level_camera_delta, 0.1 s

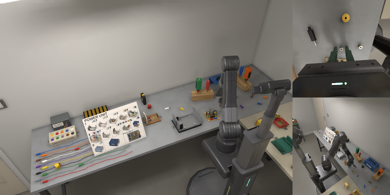R 541 1451 1357, 0 100 0, 38 0 -92, 24. Base. Camera 1470, -5 67 74, 100 8 0

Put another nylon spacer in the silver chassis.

R501501500500500500476 B500500500
